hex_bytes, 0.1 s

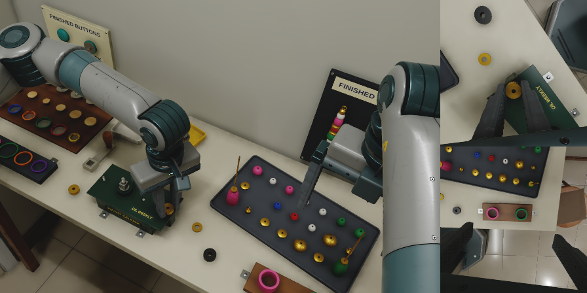R 230 529 312, 0 100 0, 83 0 -55, 128. L -60 760 472, 0 100 -1, -83 0 -56, 24. Camera 822, 5 76 65, 100 -7 0

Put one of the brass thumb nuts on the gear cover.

8008008008008008000008008008007FF801AB4FFF
